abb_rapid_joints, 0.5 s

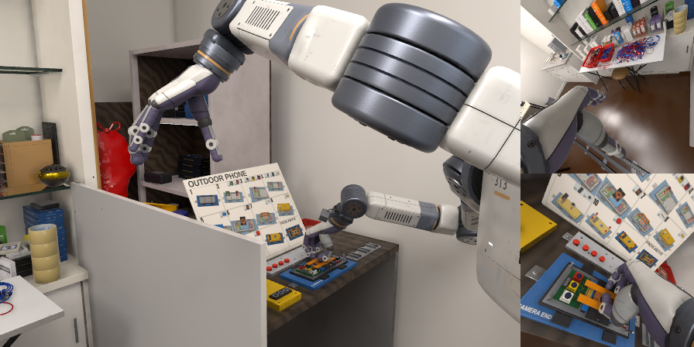R joints -41 43 45 121 35 -73 44, 322 -576 842, 3 3 -100, 68 -74 -1, 1, tips 17 34 107, 18 57 109, 7 43 67, -10 41 60, -22 40 55. L joints 116 -2 -85 60 -102 89 -118, 618 -93 1225, 0 0 -100, -100 0 0, 96, tips 15 12 123, 21 -106 124, 4 -106 125, -13 -107 122, -28 -104 102. Torso joints 673. Base. Camera 498 531 1311, -1 -98 -18, -100 1 -1
T_ROB_R: MoveAbsJ [-41.1,42.8,45.2,120.8,34.5,-72.5,43.7], vmax, fine, tool0;
T_ROB_R: g_MoveTo 1.1;
T_ROB_R: Set_thumb [17.1,34.0,106.7];
T_ROB_R: Set_index [18.4,56.6,108.6];
T_ROB_R: Set_middle [6.7,43.5,67.5];
T_ROB_R: Set_ring [-10.3,41.0,60.1];
T_ROB_R: Set_little [-21.7,40.2,54.7];
T_ROB_L: MoveAbsJ [116.2,-1.9,-84.9,60.2,-102.1,89.3,-118.3], vmax, fine, tool0;
T_ROB_L: g_MoveTo 96.0;
T_ROB_L: Set_thumb [15.0,12.0,123.1];
T_ROB_L: Set_index [21.1,-105.6,124.2];
T_ROB_L: Set_middle [4.0,-106.2,125.3];
T_ROB_L: Set_ring [-12.6,-106.9,121.5];
T_ROB_L: Set_little [-28.2,-104.4,102.2];
Set_torso [673.4];
Set_base [0.0,0.0,0.0];

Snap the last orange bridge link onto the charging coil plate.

T_ROB_R: MoveAbsJ [-41.1,42.8,45.0,120.7,34.4,-72.3,43.7], vmax, fine, tool0;
T_ROB_R: g_MoveTo 6.4;
T_ROB_R: Set_thumb [17.4,28.9,106.7];
T_ROB_R: Set_index [18.4,61.6,108.7];
T_ROB_R: Set_middle [6.7,43.5,67.4];
T_ROB_R: Set_ring [-10.4,41.2,59.9];
T_ROB_R: Set_little [-20.9,40.1,55.0];
T_ROB_L: MoveAbsJ [116.1,-1.9,-84.9,60.1,-102.1,89.3,-118.3], vmax, fine, tool0;
Set_base [0.1,0.1,0.0];
